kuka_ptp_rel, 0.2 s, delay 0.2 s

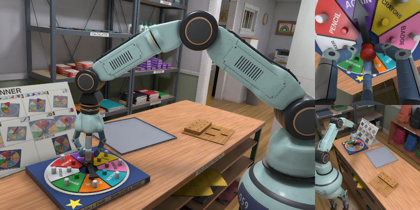R joints 21 47 74 3 54 -171, 565 -219 87, 0 0 -100, -85 53 0, 31, tips 0 -23 147, 21 12 147, -20 11 147. Torso joints 306. Base. Camera 570 582 502, -26 -93 -27, -97 24 10

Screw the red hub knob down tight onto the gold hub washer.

PTP_REL {A1 0.03, A2 0.00, A3 -0.03, A4 0.06, A5 0.05, A6 10.90}
GRIP(12.2)
SET_thumb({thumb_x 0.0, thumb_y 0.2, thumb_z -0.8})
SET_index({index_x -1.2, index_y -0.7, index_z -0.1})
SET_middle({middle_x 1.0, middle_y -0.6, middle_z -0.6})
